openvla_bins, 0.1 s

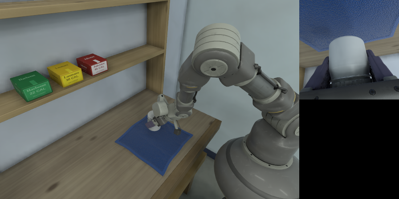R 18 111 872, -52 35 78, -65 43 -63, 68. Camera 703, 2 -82 -58

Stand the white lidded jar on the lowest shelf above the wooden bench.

124 111 123 128 128 128 173
